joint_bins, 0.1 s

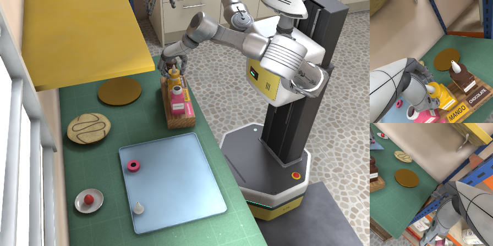R joints 83 119 -48 112 -70 81 -158, 407 -418 1064, 0 0 -100, 100 0 0, 104, tips 9 -10 133, 25 112 135, 7 113 135, -11 113 131. L joints 128 49 -91 124 88 -61 82, 520 -55 998, -1 1 -100, -91 42 1, 39, tips 14 -21 134, 25 -76 136, 6 -76 136, -11 -70 131. Torso joints 481. Base. Camera 960 938 1815, -31 -63 -71, -90 44 0

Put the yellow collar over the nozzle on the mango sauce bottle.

128 128 128 128 128 128 128 255 128 128 128 128 128 128 128 128 128 128 128 128 117 132 139 122 147 139 76 59 128 128 128 128 128 128 128 128 128 128 128 128 128 128 128 128
